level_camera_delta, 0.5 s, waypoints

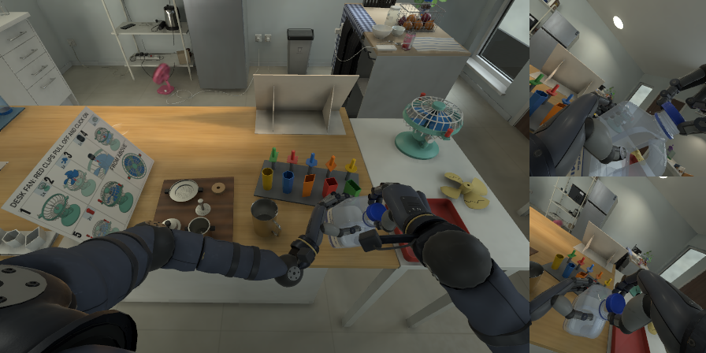R 242 468 319, -1 93 37, 7 -37 93, 33, tips 13 23 124, 23 69 126, 6 71 125, -10 43 56, -22 42 51. L 224 552 376, 98 0 21, 20 33 -92, 60, tips 3 -6 123, 21 -81 126, 3 -82 126, -12 -85 121, -28 -86 109. Base. Head 22 48. Camera 1621, 0 74 67, 100 0 0

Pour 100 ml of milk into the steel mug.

R498502499500578531485t509540484i497478493m500480492r500500500l501500500 L502493497500500499486t515446485i499528493m501519496r500506500l501506501 B500500500
